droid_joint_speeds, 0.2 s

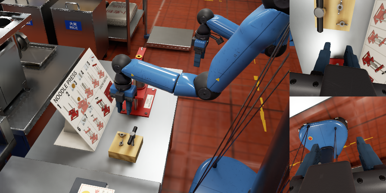R joints 0 -12 122 0 -110 0, 350 -215 946, 0 0 -100, 0 -100 0, 74. L joints 1 17 80 0 -98 93, 541 224 903, -1 0 -100, 100 8 -1, 30. Torso joints 795. Base. Camera 111 1002 1698, 31 -71 -63, -91 -41 1

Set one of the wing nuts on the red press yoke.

[0.00, -0.01, 0.01, 0.00, 0.00, 0.00, 0.21, 0.39, -0.10, -0.33, -0.01, 0.45, -0.49, 0.68, 0.000, 0.000, 0.000, 0.00]
